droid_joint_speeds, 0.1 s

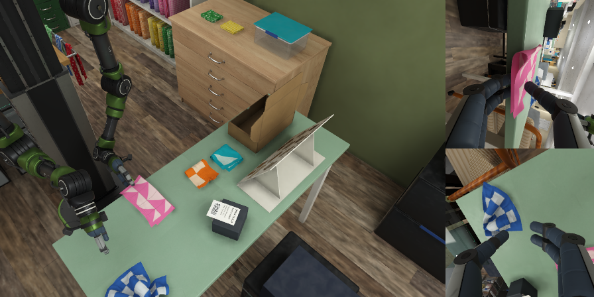R joints -10 7 103 -24 -61 -151, 609 -179 174, 23 -6 -97, -93 27 -24, 33, tips 0 -26 146, 12 24 147, -12 24 147. L joints -73 -11 52 -118 -96 -39, 360 68 4, 95 -2 -31, 31 -1 95, 13, tips 0 16 146, 12 -15 147, -12 -14 147. Torso joints 723. Base. Camera 1181 -232 1204, -44 47 -77, 71 70 2

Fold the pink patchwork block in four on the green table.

[0.00, 0.00, 0.00, 0.00, 0.00, 0.00, 0.74, 0.000, 0.000, 0.000, 0.000, 0.000, 0.000, 0.000, 0.000, 0.000, 0.00, 0.00, 0.00, 0.00, 0.00, 0.00, 0.96, 0.000, -0.020, 0.002, 0.000, 0.013, -0.001, 0.000, 0.000, 0.000, 0.000, 0.000, 0.000, 0.00]
